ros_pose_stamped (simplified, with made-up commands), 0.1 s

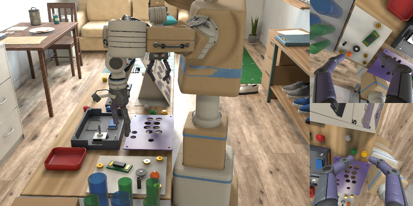R 257 -183 182, 0 0 -100, -93 -36 0, 34, tips 0 -25 146, 0 25 146. L 262 363 212, 0 0 -100, 67 -75 0, 78, tips 0 48 146, 0 -47 147. Base. Camera -88 1264 749, 22 -88 -43, -97 -24 -2
right_pose: {position: {x: 0.2574, y: -0.1826, z: 0.1817}, orientation: {x: -0.823, y: 0.568, z: 0.002, w: 0.002}}
right_gripper: {position: 0.0337}
right_thumb: {thumb_x: 0.0000, thumb_y: -0.0254, thumb_z: 0.1461}
right_index: {index_x: 0.0000, index_y: 0.0249, index_z: 0.1462}
left_pose: {position: {x: 0.2620, y: 0.3630, z: 0.2116}, orientation: {x: -0.934, y: -0.357, z: 0.000, w: 0.001}}
left_gripper: {position: 0.0777}
left_thumb: {thumb_x: 0.0000, thumb_y: 0.0475, thumb_z: 0.1463}
left_index: {index_x: 0.0000, index_y: -0.0468, index_z: 0.1466}
base: {forward: 0.0000, left: 0.0000, turn_left: 0.000}

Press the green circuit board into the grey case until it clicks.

right_pose: {position: {x: 0.2566, y: -0.1827, z: 0.1820}, orientation: {x: -0.823, y: 0.568, z: 0.001, w: 0.002}}
right_gripper: {position: 0.0342}
right_thumb: {thumb_x: 0.0000, thumb_y: -0.0260, thumb_z: 0.1462}
right_index: {index_x: 0.0000, index_y: 0.0252, index_z: 0.1463}
left_pose: {position: {x: 0.2612, y: 0.3628, z: 0.2119}, orientation: {x: -0.934, y: -0.357, z: -0.001, w: 0.001}}
left_gripper: {position: 0.0781}
left_thumb: {thumb_x: 0.0000, thumb_y: 0.0476, thumb_z: 0.1460}
left_index: {index_x: 0.0000, index_y: -0.0476, index_z: 0.1466}
base: {forward: 0.0012, left: 0.0019, turn_left: 0.086}
